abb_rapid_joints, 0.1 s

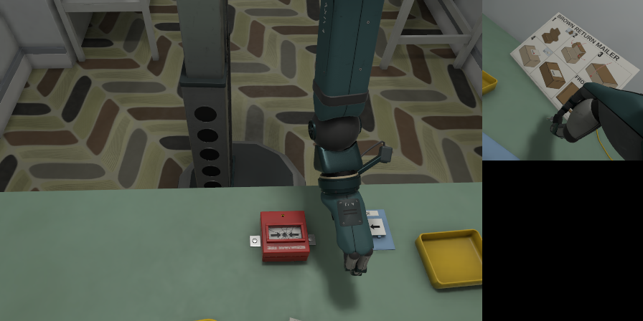R joints 79 78 87 -32 10, 200 -604 80, 13 -16 -98, 6 -98 17, 8, tips 15 30 124, 16 61 125, 6 45 63. Torso joints 936. Base. Camera 15 -859 701, -1 60 -80, 100 3 1
MoveAbsJ [78.9,77.7,86.9,-31.8,9.5], vmax, fine, tool0;
g_MoveTo 8.4;
Set_thumb [15.5,29.8,123.8];
Set_index [16.0,61.4,125.3];
Set_middle [6.5,45.0,63.0];
Set_torso [935.5];
Set_base [0.0,0.0,0.0];

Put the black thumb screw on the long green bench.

MoveAbsJ [78.3,82.4,79.9,-29.4,24.9], vmax, fine, tool0;
g_MoveTo 0.0;
Set_thumb [16.2,39.1,121.1];
Set_index [17.2,51.4,122.0];
Set_middle [6.5,45.1,62.9];
